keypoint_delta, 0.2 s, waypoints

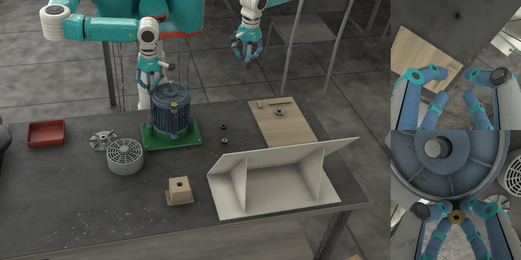R -126 897 1179, 0 100 0, -96 0 -29, 19, tips 0 -15 124, 16 0 124, 0 17 124, -16 0 125. L 209 820 1261, 0 100 0, -100 0 -3, 31, tips 0 23 123, 22 0 123, 0 -22 123, -22 0 123. Base. Camera 1118, 2 69 73, 100 -4 0

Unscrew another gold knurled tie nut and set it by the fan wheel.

R500501500483501496515501504t500512493i481500489m500480489r520500488 L500500500495500500504500500i500500500m500500500r499500500
